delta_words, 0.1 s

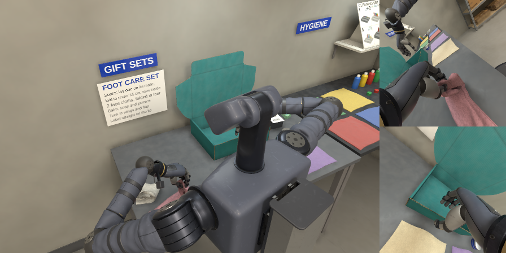R 193 823 1111, 0 100 0, -42 0 91, 46, tips 15 16 124, 21 78 126, 4 78 125, -13 78 122, -27 80 109. L -61 886 801, 19 98 9, -89 20 -41, 2, tips 15 -42 122, 22 -59 125, 4 -59 126, -13 -53 122, -27 -55 109. Base. Camera 1809, -2 58 81, 100 3 0

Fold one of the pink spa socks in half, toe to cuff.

R right 0 open 1t500500500i500500500m500500500r500500500l500500500 L left 14 down 6 near 8 ccw 3 tipright 1 close 2t502488495i499511496m500506497r500500500l500500500 B500500500
